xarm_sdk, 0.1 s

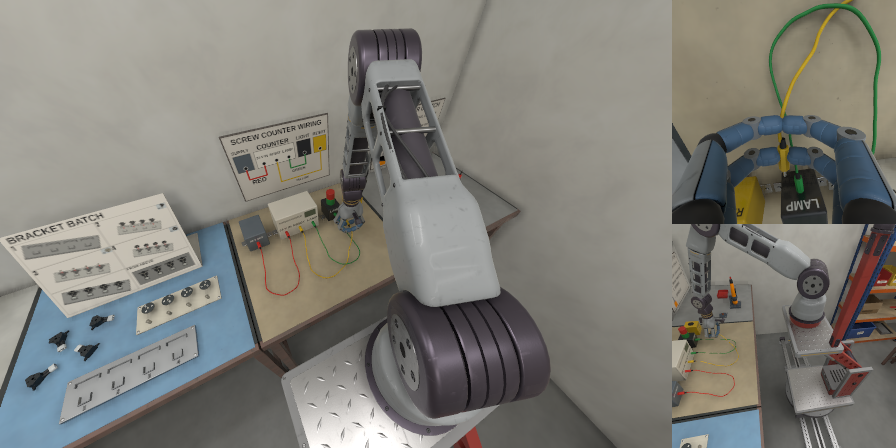R 701 -166 58, 0 0 -100, 13 99 0, 0, tips 19 -7 130, 18 5 130, -18 10 128, -18 -12 129. Base. Head -27 49. Camera 188 155 772, 59 -30 -75, -45 -89 0
arm.set_servo_cartesian([700.5, -166.0, 58.0, 179.9, 0.1, 172.2])
arm.set_gripper_position(0)
arm.move_thumb(18.9, -7.1, 129.8)
arm.move_index(18.4, 4.7, 129.7)
arm.move_middle(-18.4, 9.9, 128.5)
arm.move_ring(-18.4, -11.7, 128.5)
base.move(0.0, 0.0, 0.0)
head.move(-26.9, 48.8)

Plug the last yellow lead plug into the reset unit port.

arm.set_servo_cartesian([719.9, -215.9, 59.4, 179.9, 0.1, 174.8])
arm.move_thumb(18.7, 10.5, 115.8)
arm.move_index(18.4, -21.5, 106.8)
arm.move_middle(-18.4, -15.1, 110.3)
arm.move_ring(-18.4, 14.0, 110.4)
base.move(0.0, 0.1, 0.0)
